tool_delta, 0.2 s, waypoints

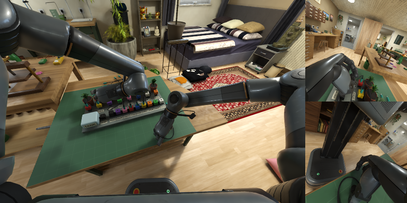R 56 523 224, 0 100 -1, -66 -1 -75, 28, tips 17 16 108, 27 76 109, 6 44 75, -13 40 67. L -256 335 369, -62 55 56, 72 13 68, 0, tips 13 -48 103, 24 -46 105, 6 -44 66, -13 -42 59. Base. Head -1 47. Camera 527, 0 74 68, 100 0 0

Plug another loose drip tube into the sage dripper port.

R497493497500499499501t500500500i500501500m500500500r500500500 L500500500499500500501t504495497i500504496m500500506r500501504 B500500500
